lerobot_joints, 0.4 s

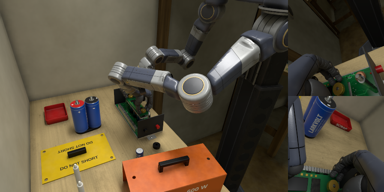R joints 48 23 -80 102 -2 -77 43, 484 -129 98, 1 0 -100, 99 -12 1, 27, tips 15 26 124, 24 67 125, 7 68 126, -10 40 66, -22 40 58. L joints 9 59 -74 54 91 -94 -106, 439 8 97, 0 0 -100, 84 55 0, 26, tips 15 -26 125, 24 -67 126, 6 -68 125, -10 -40 66, -21 -39 59. Torso joints 688. Base. Camera 563 734 611, -15 -85 -51, -99 16 3
{"right_j1.pos": 48.4, "right_j2.pos": 23.1, "right_j3.pos": -79.9, "right_j4.pos": 101.8, "right_j5.pos": -1.8, "right_j6.pos": -76.9, "right_j7.pos": 43.4, "right_grip.pos": 28, "right_thumb_x.pos": 14.9, "right_thumb_y.pos": 26.1, "right_thumb_z.pos": 124.5, "right_index_x.pos": 23.6, "right_index_y.pos": 67.5, "right_index_z.pos": 125.2, "right_middle_x.pos": 6.6, "right_middle_y.pos": 67.9, "right_middle_z.pos": 125.5, "right_ring_x.pos": -9.9, "right_ring_y.pos": 40.3, "right_ring_z.pos": 65.8, "right_little_x.pos": -22.1, "right_little_y.pos": 40.0, "right_little_z.pos": 57.8, "left_j1.pos": 9.4, "left_j2.pos": 58.7, "left_j3.pos": -73.7, "left_j4.pos": 54.0, "left_j5.pos": 91.2, "left_j6.pos": -93.6, "left_j7.pos": -105.9, "left_grip.pos": 28, "left_thumb_x.pos": 15.1, "left_thumb_y.pos": -26.0, "left_thumb_z.pos": 125.0, "left_index_x.pos": 23.8, "left_index_y.pos": -67.3, "left_index_z.pos": 125.5, "left_middle_x.pos": 6.0, "left_middle_y.pos": -67.5, "left_middle_z.pos": 125.5, "left_ring_x.pos": -9.7, "left_ring_y.pos": -40.5, "left_ring_z.pos": 66.1, "left_little_x.pos": -21.1, "left_little_y.pos": -39.2, "left_little_z.pos": 59.3, "t1.pos": 688.1, "forward.pos": 0.0, "left.pos": 0.0, "turn_left.pos": 0.0}

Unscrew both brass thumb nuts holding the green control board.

{"right_j1.pos": 47.6, "right_j2.pos": 23.3, "right_j3.pos": -79.5, "right_j4.pos": 101.5, "right_j5.pos": -2.0, "right_j6.pos": -77.7, "right_j7.pos": 44.0, "right_grip.pos": 26, "right_thumb_x.pos": 14.8, "right_thumb_y.pos": 28.2, "right_thumb_z.pos": 124.5, "right_index_x.pos": 23.6, "right_index_y.pos": 66.0, "right_index_z.pos": 125.2, "right_middle_x.pos": 6.6, "right_middle_y.pos": 65.9, "right_middle_z.pos": 125.5, "right_ring_x.pos": -9.9, "right_ring_y.pos": 40.3, "right_ring_z.pos": 66.0, "right_little_x.pos": -21.1, "right_little_y.pos": 39.0, "right_little_z.pos": 59.6, "left_j1.pos": 9.3, "left_j2.pos": 58.7, "left_j3.pos": -73.8, "left_j4.pos": 54.0, "left_j5.pos": 91.0, "left_j6.pos": -93.5, "left_j7.pos": -106.0, "left_grip.pos": 26, "left_thumb_x.pos": 15.0, "left_thumb_y.pos": -28.0, "left_thumb_z.pos": 125.0, "left_index_x.pos": 23.8, "left_index_y.pos": -65.2, "left_index_z.pos": 125.5, "left_middle_x.pos": 6.0, "left_middle_y.pos": -65.6, "left_middle_z.pos": 125.5, "left_ring_x.pos": -9.8, "left_ring_y.pos": -40.5, "left_ring_z.pos": 65.5, "left_little_x.pos": -21.6, "left_little_y.pos": -39.1, "left_little_z.pos": 59.3, "t1.pos": 688.0, "forward.pos": -0.1, "left.pos": -0.1, "turn_left.pos": 0.0}
